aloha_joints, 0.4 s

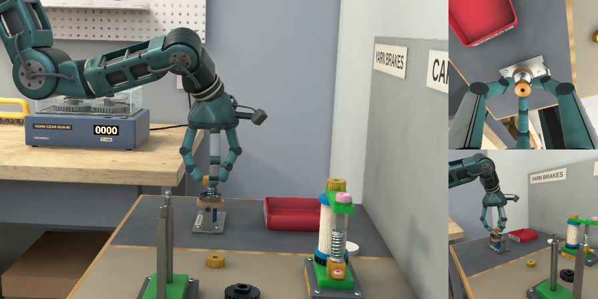R joints 32 16 92 29 -81 134, 474 -188 95, -1 0 -100, -96 -28 1, 35, tips 0 -26 153, 22 13 153, -22 13 152. Torso joints 811. Camera 105 -1197 365, 36 91 -20, 93 -36 3
[0.566, 0.281, 1.608, 0.508, -1.411, 2.337, 0.24, 0.000, -0.026, 0.153, 0.022, 0.013, 0.153, -0.022, 0.013, 0.152, 0.811]

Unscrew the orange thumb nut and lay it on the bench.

[0.477, 0.217, 1.692, 0.135, -1.223, 2.943, 0.15, 0.000, -0.018, 0.152, 0.016, 0.008, 0.152, -0.017, 0.010, 0.152, 0.811]
